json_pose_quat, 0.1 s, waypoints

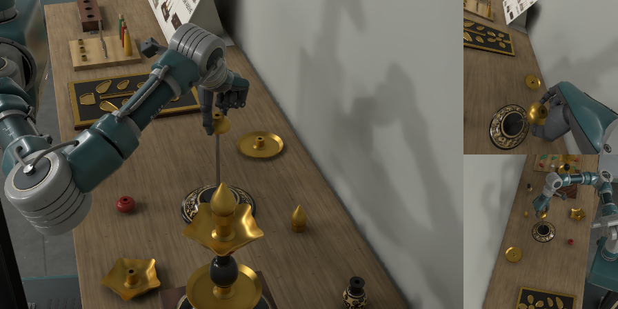R 463 -184 217, -2 0 -100, 50 87 -1, 29, tips 13 17 124, 15 76 125, 7 45 63, -10 43 56, -22 42 51. Base. Camera 402 -1246 888, 7 81 -58, 100 -8 0
{"arm": {"position": [0.463, -0.184, 0.217], "rotation": [0.010, -0.257, -0.966, 0.001], "gripper": 0.029, "thumb": [0.013, 0.017, 0.124], "index": [0.015, 0.076, 0.125], "middle": [0.007, 0.045, 0.063], "ring": [-0.010, 0.043, 0.056], "little": [-0.022, 0.042, 0.051]}, "base": [0.000, 0.000, 0.000]}

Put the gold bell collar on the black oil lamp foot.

{"arm": {"position": [0.464, -0.185, 0.191], "rotation": [0.087, -0.255, -0.963, -0.022], "gripper": 0.014, "thumb": [0.017, 0.045, 0.118], "index": [0.018, 0.050, 0.119], "ring": [-0.011, 0.042, 0.056]}}
